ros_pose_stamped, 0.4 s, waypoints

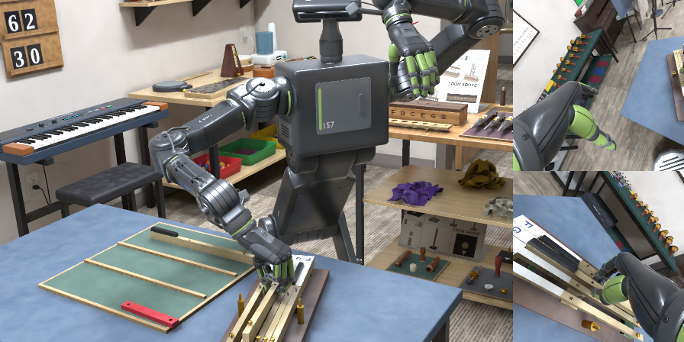R 522 -360 880, 4 -3 -100, 54 84 0, 8, tips 15 34 125, 21 56 126, 4 56 125, -10 40 66, -22 39 59. L 427 -4 1251, 0 0 -100, -100 0 0, 96, tips 15 12 123, 21 -106 124, 4 -106 125, -13 -107 122, -28 -104 102. Base. Camera 1712 -742 1556, -91 27 -32, 30 95 -5
right_pose: {position: {x: 0.5223, y: -0.3601, z: 0.8802}, orientation: {x: 0.284, y: 0.959, z: -0.007, w: 0.023}}
right_gripper: {position: 0.0077}
right_thumb: {thumb_x: 0.0152, thumb_y: 0.0337, thumb_z: 0.1248}
right_index: {index_x: 0.0208, index_y: 0.0564, index_z: 0.1259}
right_middle: {middle_x: 0.0042, middle_y: 0.0564, middle_z: 0.1250}
right_ring: {ring_x: -0.0097, ring_y: 0.0405, ring_z: 0.0660}
right_little: {little_x: -0.0217, little_y: 0.0393, little_z: 0.0595}
left_pose: {position: {x: 0.4271, y: -0.0036, z: 1.2508}, orientation: {x: 0.707, y: -0.707, z: -0.001, w: 0.000}}
left_gripper: {position: 0.0960}
left_thumb: {thumb_x: 0.0151, thumb_y: 0.0120, thumb_z: 0.1231}
left_index: {index_x: 0.0211, index_y: -0.1057, index_z: 0.1242}
left_middle: {middle_x: 0.0040, middle_y: -0.1062, middle_z: 0.1253}
left_ring: {ring_x: -0.0125, ring_y: -0.1069, ring_z: 0.1215}
left_little: {little_x: -0.0281, little_y: -0.1044, little_z: 0.1022}
base: {forward: 0.0000, left: 0.0000, turn_left: 0.000}

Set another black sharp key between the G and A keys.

right_pose: {position: {x: 0.5220, y: -0.3594, z: 0.8766}, orientation: {x: 0.279, y: 0.960, z: -0.010, w: 0.027}}
right_gripper: {position: 0.0000}
right_thumb: {thumb_x: 0.0160, thumb_y: 0.0482, thumb_z: 0.1203}
right_index: {index_x: 0.0203, index_y: 0.0488, index_z: 0.1233}
right_middle: {middle_x: 0.0045, middle_y: 0.0511, middle_z: 0.1224}
right_ring: {ring_x: -0.0097, ring_y: 0.0405, ring_z: 0.0661}
right_little: {little_x: -0.0215, little_y: 0.0393, little_z: 0.0596}
left_pose: {position: {x: 0.4270, y: -0.0036, z: 1.2508}, orientation: {x: 0.707, y: -0.707, z: -0.001, w: 0.000}}
base: {forward: -0.0001, left: -0.0001, turn_left: 0.000}
